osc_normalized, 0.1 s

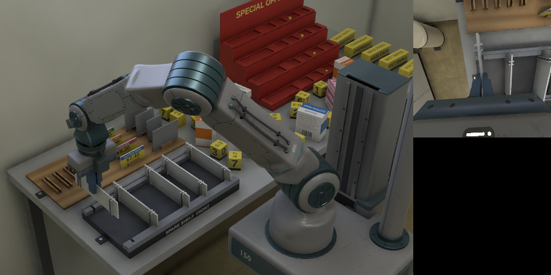R 329 -423 115, 0 -6 -100, -100 1 0, 3. Base. Camera 965 611 1115, -57 -58 -58, -72 70 0

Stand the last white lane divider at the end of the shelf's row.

[-0.003, 0.080, -0.052, 0.000, 0.000, 0.000, 1.00, 0.000, 0.000, 0.000]
